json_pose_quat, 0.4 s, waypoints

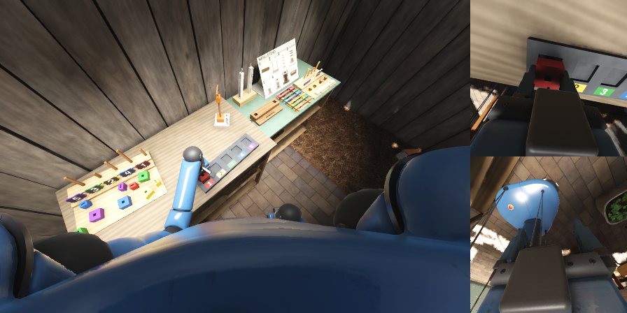R 150 -204 856, 1 0 -100, 0 -100 0, 94. L 428 119 861, 0 0 -100, 60 -80 0, 49. Base. Camera 94 -9 1648, 47 -7 -88, -14 -99 0
{"right": {"position": [0.150, -0.204, 0.856], "rotation": [0.000, -1.000, 0.001, -0.003], "gripper": 0.094}, "left": {"position": [0.428, 0.119, 0.861], "rotation": [0.000, 0.948, 0.317, -0.002], "gripper": 0.049}, "base": [0.000, 0.000, 0.000]}

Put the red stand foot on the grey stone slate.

{"left": {"position": [0.429, 0.119, 0.857], "gripper": 0.039}}
